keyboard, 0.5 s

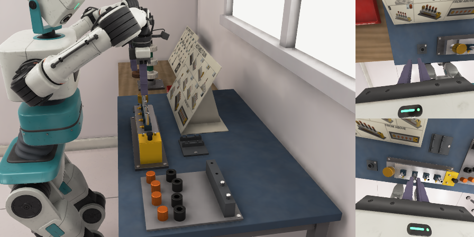R -125 448 1190, 0 100 0, 16 0 -99, 11. L -197 448 1488, 0 100 0, 24 0 -97, 21. Base. Camera 627, 0 43 90, 100 1 0

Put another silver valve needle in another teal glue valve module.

R> f25 x11
